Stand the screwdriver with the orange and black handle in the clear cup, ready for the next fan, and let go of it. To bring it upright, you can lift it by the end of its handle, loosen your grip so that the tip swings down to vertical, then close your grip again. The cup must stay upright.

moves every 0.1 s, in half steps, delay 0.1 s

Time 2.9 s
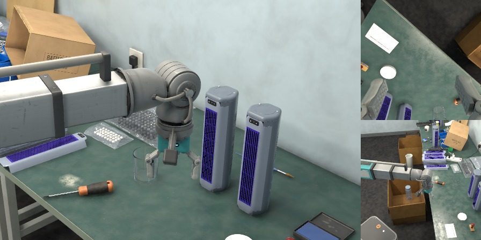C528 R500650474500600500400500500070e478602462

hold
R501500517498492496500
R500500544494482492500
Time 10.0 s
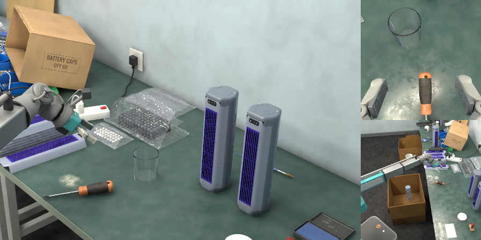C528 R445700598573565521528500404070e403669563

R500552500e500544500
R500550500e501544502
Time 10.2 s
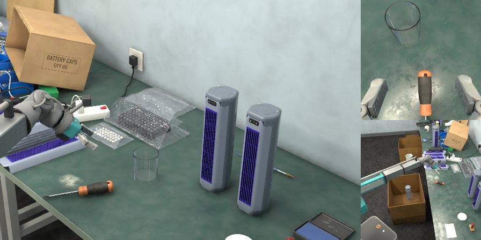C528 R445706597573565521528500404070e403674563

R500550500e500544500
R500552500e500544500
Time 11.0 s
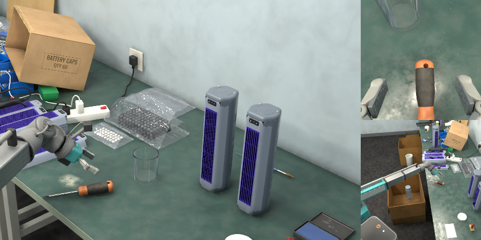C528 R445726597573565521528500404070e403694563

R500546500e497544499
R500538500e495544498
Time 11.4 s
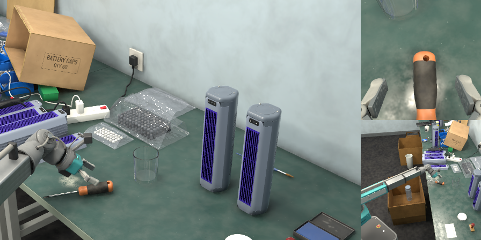C528 R445735597574564521528500404070e402704563

hold
hold
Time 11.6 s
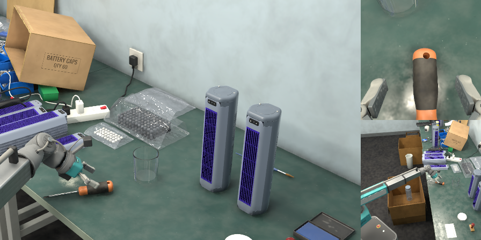C528 R445737597574564521528500404070e402706563

R506504499502500504488
R511508500501500508500
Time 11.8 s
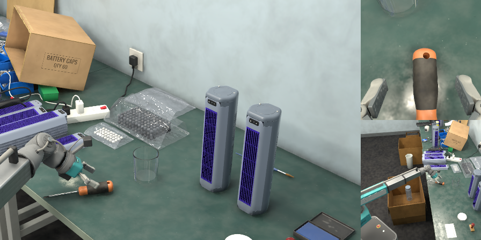C528 R445737597574564522528500404070e402706563

R515516500501500513500
R518520501503500516500
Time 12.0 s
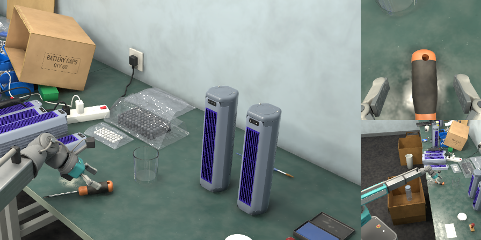C528 R446738597572566522528502404064e404706563

R520522500505500520500
R516522502504498523500
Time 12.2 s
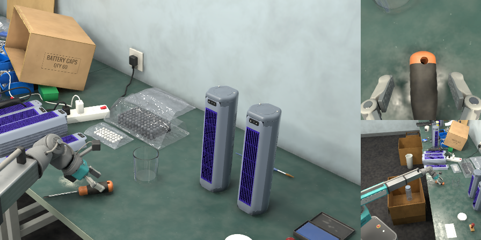C528 R448740598567571523528505404058e407706563

R510520502503498521500
R506514499503500516500
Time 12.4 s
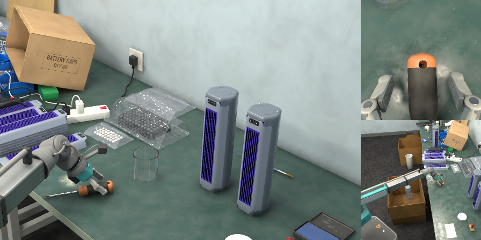C528 R450743598561576524528508404058e411706563

R502508499
hold
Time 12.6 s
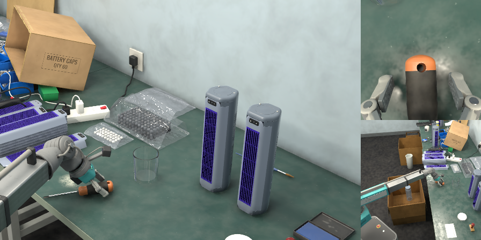C528 R450744598557579525527510404058e414706562

hold
R500502500500500500460
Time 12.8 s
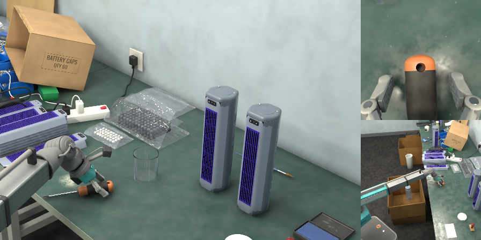C528 R450744598557579525527510404058e414706562

R500502500500500500460
R500500500500500500460
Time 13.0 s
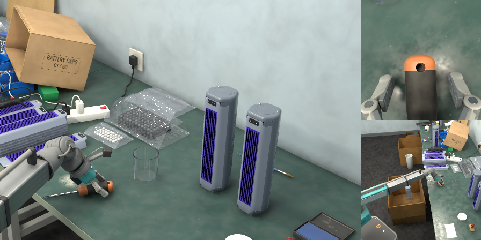C528 R450744598557579525527510404054e414706562

R500498500500500500460
R500498500500500500460
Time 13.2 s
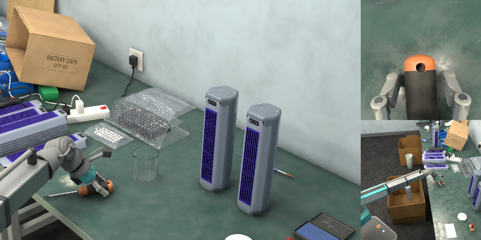C528 R450744598557579525527510404039e414706562

R500498500500500500465
hold
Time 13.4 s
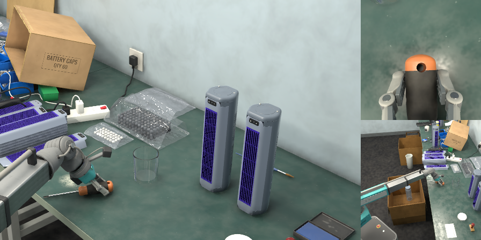C528 R450744598557579525527510404032e414706562

hold
hold
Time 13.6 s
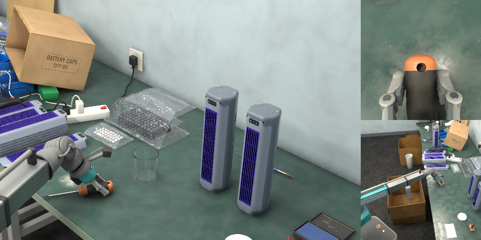C528 R450744598557579525527510404031e414706562

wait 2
R500492500e502490499
R500482500e502482499
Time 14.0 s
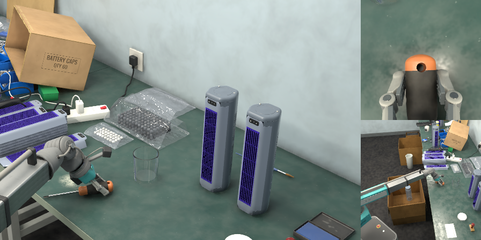C528 R450744598557579525527510404031e414706562

R500472500e502472499
R500464500e502464499
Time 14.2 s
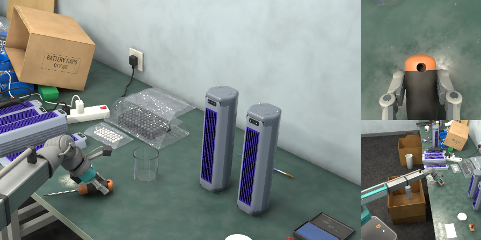C528 R450743598557579525527510404031e414704562

R500456500e500458500
R500448500e499456498
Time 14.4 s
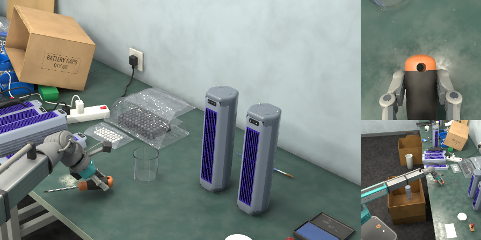C528 R450739598557579525527510404031e415701562

R500442500e497456497
R500444500e497456497
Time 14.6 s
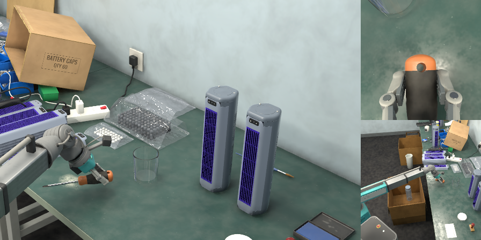C528 R450734598557578525527510404031e414696562

R500446500e499456498
R500446500e499456498
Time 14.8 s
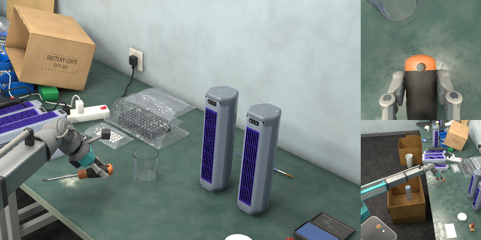C528 R450728598558577525527510404031e414690562

R499446498e499456498
R499446498e499456498
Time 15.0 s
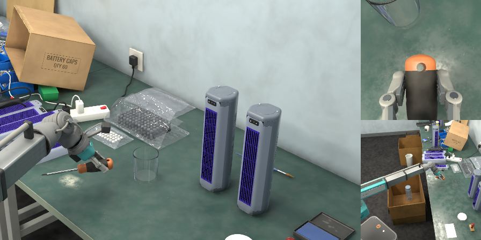C528 R450723598558577525527510404031e414685562

R500448500e500456500
R500448500e500456500
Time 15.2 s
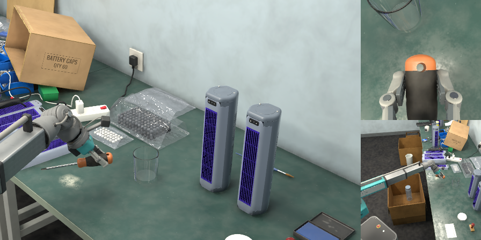C528 R450718598558577525527510404031e414681562

R500446500e500456500
R500446500e499456498
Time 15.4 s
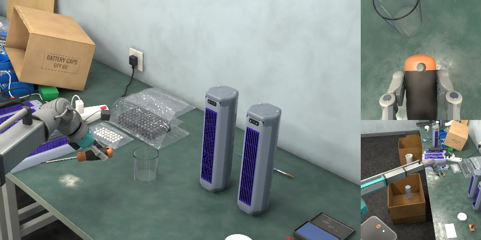C528 R450713598558578525527510404031e414676562

R500446500e500456500
R500448500e500456500
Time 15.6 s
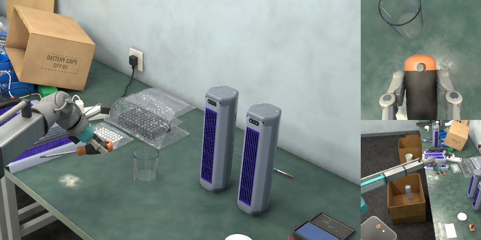C528 R450708598558577525527510404031e414671562

R500444500e499456498
R500446500e499456498
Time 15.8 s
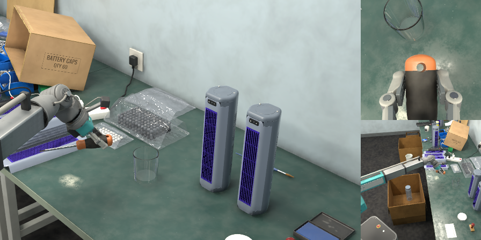C528 R450703598558577525527510404031e414665562

R499448498e499456498
R499446498e499456498
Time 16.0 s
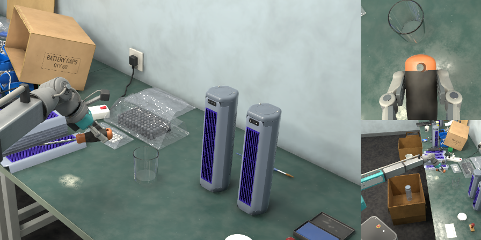C528 R450698598558577525527510404031e414660562

R500446500e499456498
R500446500e500456500
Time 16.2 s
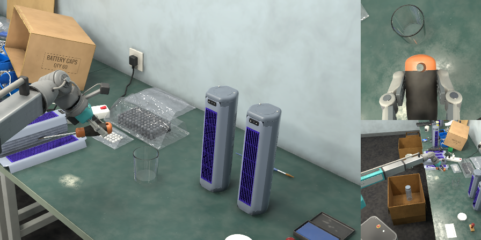C528 R450693598558577525527510404031e414656562

R500446500e500456500
R500446500e499456498
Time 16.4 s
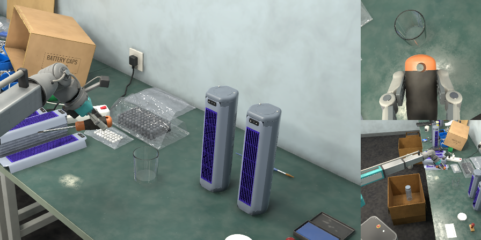C528 R450688598558577525527510404031e414650562

R500448500e500456500
R500452500e503456501
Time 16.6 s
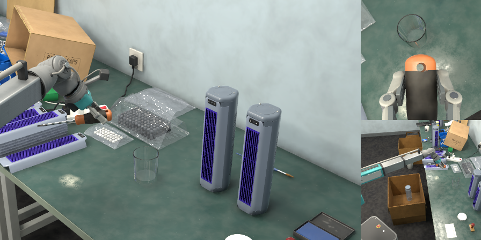C528 R450683598558577525527510404031e414645562

R500460500e505456502
R500472500e504468500
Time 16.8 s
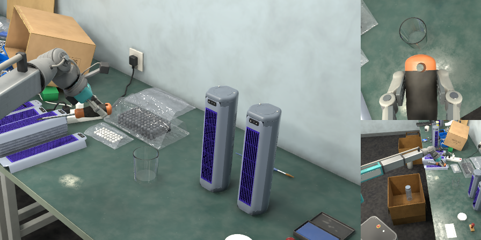C528 R450679598558578525527510404031e414640562

R500484500e502484499
hold
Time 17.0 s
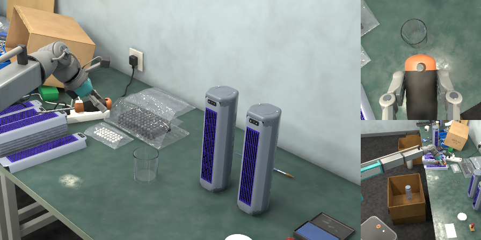C528 R450676598557579525527510404031e415637563

hold
hold
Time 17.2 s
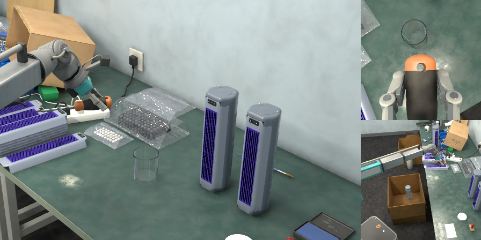C528 R450674598557579525527510404031e415636563

R499498498500500500508
hold
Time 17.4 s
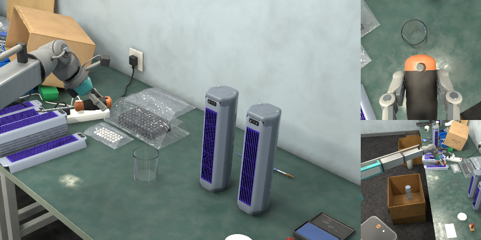C528 R450674598557579525527510404031e415636562

hold
R500500500
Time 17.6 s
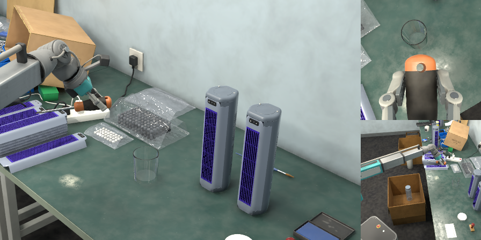C528 R450674598557578525527510404032e414636562

hold
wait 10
R500498500501500502490
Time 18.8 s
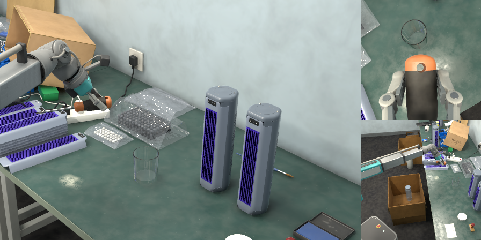C528 R450674598557579525527510404032e414636562

hold
hold
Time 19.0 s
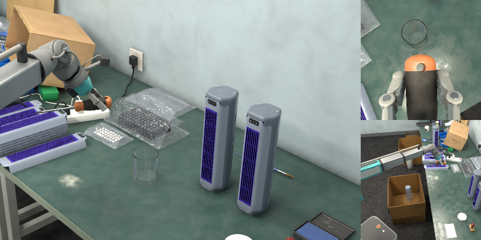C528 R450674598556579525527511404032e415636562

hold
hold
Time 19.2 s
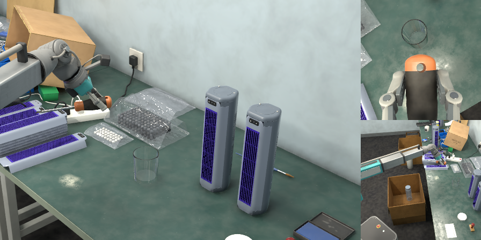C528 R450674598556579525527511404031e415636562

hold
R500500500500500500508
hold
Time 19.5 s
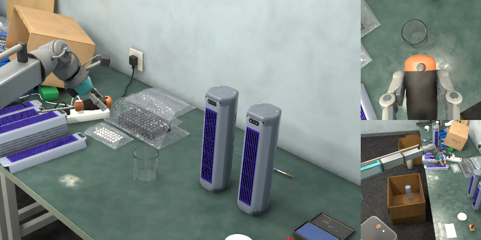C528 R450674598556579525527511404031e415636562

hold
hold
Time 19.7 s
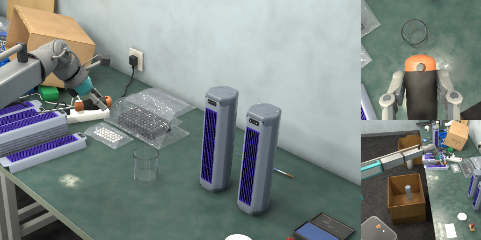C528 R450674598556579525527511404032e415636562

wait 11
R499500498500500500490
hold
R500500500
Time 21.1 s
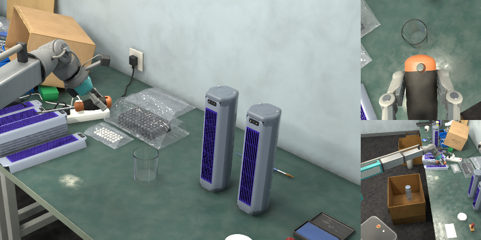C528 R450674598556579525527511404032e415636562

hold
hold
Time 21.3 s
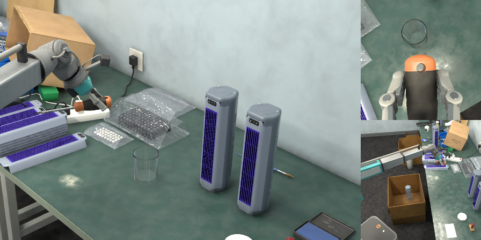C528 R450674598556579525527511404032e415636562

hold
R500500500500500500508
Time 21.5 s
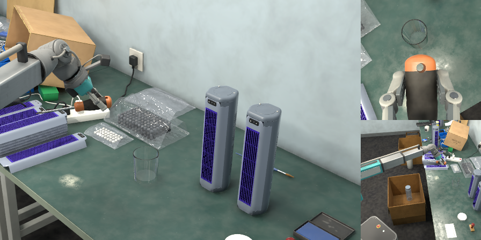C528 R450674598556579525527511404031e415636562

hold
hold
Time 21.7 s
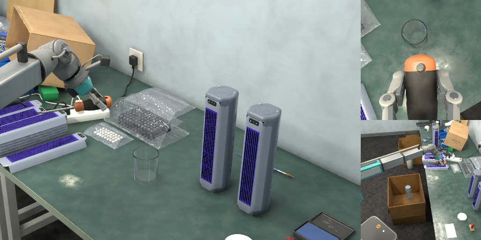C528 R450674598556579525527511404032e415636562

R499500498
hold
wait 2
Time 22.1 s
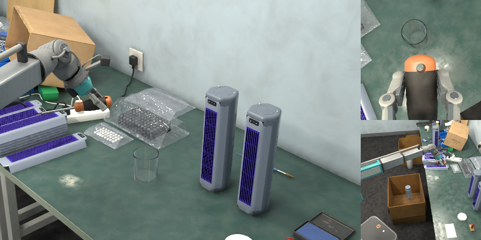C528 R450674598556579525527511404032e415636562

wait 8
R500500500500500500490
hold
hold
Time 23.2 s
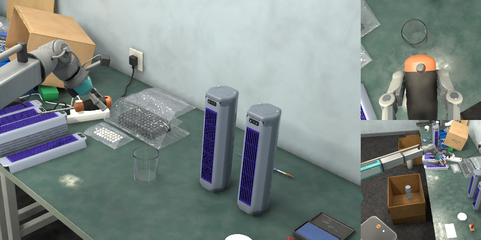C528 R450674598556579525527511404032e415636562

hold
hold
